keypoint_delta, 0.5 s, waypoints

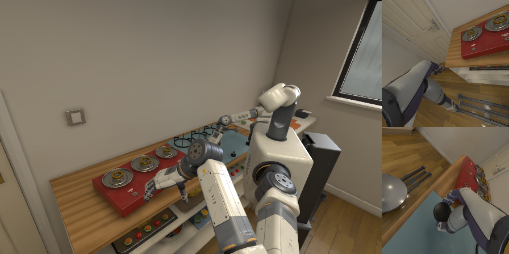R 197 667 1046, 0 100 0, -64 0 -77, 53, tips 15 11 124, 24 80 125, 6 80 125, -10 42 56, -22 42 51. L -44 462 450, 0 100 0, 98 0 -22, 96, tips 15 12 123, 21 -106 124, 4 -106 125, -13 -107 122, -28 -104 102. Base. Camera 754, 3 42 91, 100 -6 0

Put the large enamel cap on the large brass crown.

R387475461491500488510500511t501517498i499492499m500491498r500501500l501499500 L499500500 B500500500
